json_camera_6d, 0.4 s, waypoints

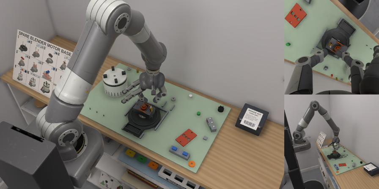R 40 21 1390, -3 68 73, -100 -3 -1, 23, tips 0 -24 176, 30 124 157, 0 22 178, -30 124 157. Base. Camera 1197, -2 -68 -73
{"arm": {"position": [0.040, 0.021, 1.390], "rotation": [-0.011, 0.732, -0.681, -0.999, -0.029, -0.015], "gripper": 0.023, "thumb": [0.000, -0.024, 0.176], "index": [0.030, 0.124, 0.157], "middle": [0.000, 0.022, 0.178], "ring": [-0.030, 0.124, 0.157]}, "base": [0.000, 0.000, 0.000]}

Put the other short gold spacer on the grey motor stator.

{"arm": {"position": [0.022, -0.077, 1.418], "rotation": [-0.072, 0.777, -0.626, -0.997, -0.075, 0.023], "gripper": 0.024, "thumb": [0.000, -0.025, 0.176], "index": [0.030, 0.125, 0.157], "middle": [0.000, 0.023, 0.178], "ring": [-0.030, 0.125, 0.157]}, "base": [0.000, 0.000, 0.000]}
